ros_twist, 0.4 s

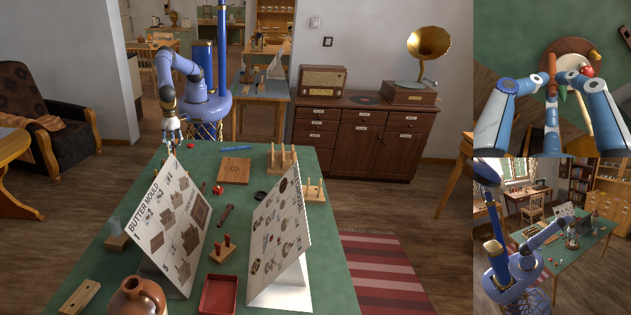R 646 13 158, 1 2 -100, 96 27 1, 10, tips 0 -13 146, 12 6 146, -12 6 146. Base. Camera 1868 427 801, -87 -8 -49, -10 100 1

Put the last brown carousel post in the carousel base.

twist: {linear: {x: -0.001, y: 0.002, z: -0.028}, angular: {x: 0.00, y: 0.00, z: 0.00}}
gripper: {position: 0.000}
thumb: {thumb_x: 0.000, thumb_y: 0.000, thumb_z: 0.000}
index: {index_x: 0.000, index_y: 0.000, index_z: 0.000}
middle: {middle_x: 0.000, middle_y: 0.000, middle_z: 0.000}
cmd_vel: {linear: {x: 0.000, y: 0.000}, angular: {z: 0.000}}
